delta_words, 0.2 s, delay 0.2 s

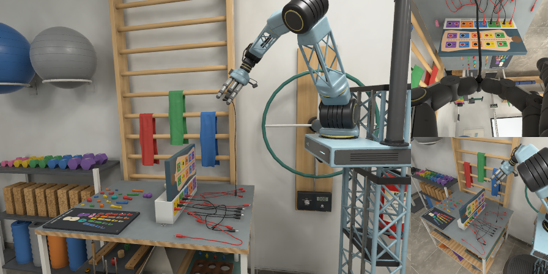R 114 10 1393, -54 84 4, -22 -10 -97, 4, tips 0 -15 158, 30 95 177, 0 12 161, -30 94 176. Camera 1394, -1 15 99, 100 4 0

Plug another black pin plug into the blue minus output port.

R right 0 close 4t500510494i500499500m500487493r500500500
